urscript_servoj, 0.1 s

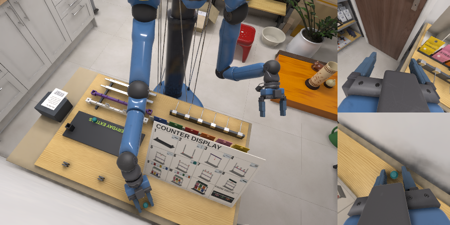R joints 8 55 40 24 -57 -35, 859 -252 886, 66 25 -71, 35 -94 -1, 44. L joints 34 5 137 29 -88 -20, 516 380 987, 86 0 -50, 0 -100 0, 94. Torso joints 563. Base. Camera 898 -205 1763, -47 9 -88, 9 99 5
servoj([0.1443, 0.9649, 0.7027, 0.4192, -0.9957, -0.6050]) # right
rq_move(137) # right
servoj([0.5947, 0.0945, 2.3938, 0.5046, -1.5354, -0.3469]) # left
rq_move(0) # left
set_torso([0.563])
set_base([0.000, 0.000, 0.0000])

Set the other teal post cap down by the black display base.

servoj([0.1440, 0.9649, 0.6914, 0.4212, -0.9852, -0.6095]) # right
set_base([0.000, 0.000, -0.0002])
